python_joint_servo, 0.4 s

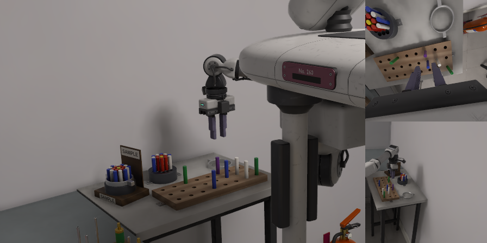R joints 52 107 -77 100 -71 99 -139, 724 10 159, 0 0 -100, 19 -98 0, 28. Torso joints 582. Camera -629 677 576, 90 -36 -24, -39 -92 -6
arm.servo_j([0.902, 1.860, -1.342, 1.746, -1.241, 1.733, -2.428])
arm.gripper.move(0.028)
torso.move(0.582)

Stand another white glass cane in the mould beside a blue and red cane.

arm.servo_j([1.063, 1.772, -1.401, 1.912, -1.317, 1.660, -2.454])
